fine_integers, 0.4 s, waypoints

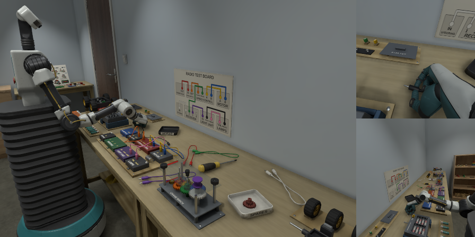R 539 -244 -3, 9 50 -86, 98 -18 -1, 0, tips 17 36 106, 19 57 108, 6 43 68, -10 40 60, -21 39 55. Base. Camera -95 -1645 533, 53 79 -31, 82 -57 -3
53862,-24416,-346,-21023,-17518,-5714,0,1739,3568,10566,1882,5677,10756,638,4344,6782,-960,3992,6029,-2093,3914,5455,0,0,0

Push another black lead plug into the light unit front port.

53951,-24394,1904,-21020,-17517,-5728,47,1943,4574,10067,2119,4582,10159,637,4346,6380,-962,4045,5767,-2109,4045,5143,-2,4,1
